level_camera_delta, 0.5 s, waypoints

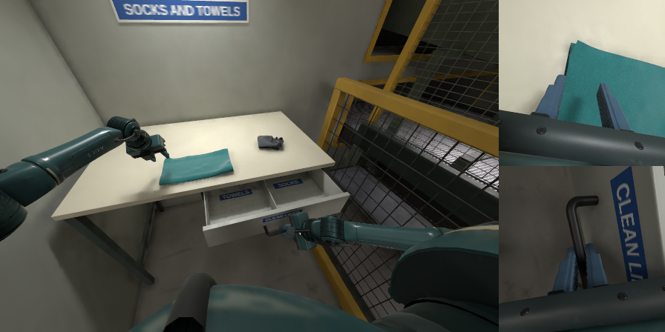R 131 594 324, -48 78 41, -22 -56 80, 12. L -358 402 534, -2 86 51, 96 -13 25, 43. Base. Head -15 40. Camera 1312, 0 64 77, 100 0 0

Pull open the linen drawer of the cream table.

R527502395491500499498 L500500500500500500500 B500500500
